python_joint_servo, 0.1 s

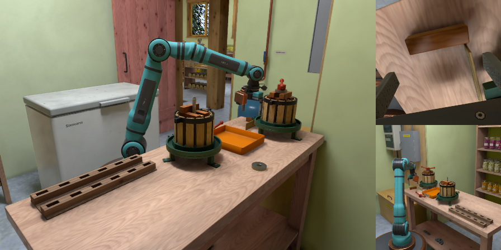R joints -97 12 96 0 72 143, -30 697 77, 0 -1 -100, 71 70 0, 110. Base. Camera 1502 406 500, -95 -5 -32, -6 100 0
arm.servo_j([-1.700, 0.207, 1.683, -0.001, 1.256, 2.497])
arm.gripper.move(0.110)
base.move(0.000, 0.000, 0.000)

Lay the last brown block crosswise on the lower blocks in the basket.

arm.servo_j([-1.717, 0.246, 1.668, 0.000, 1.225, 2.516])
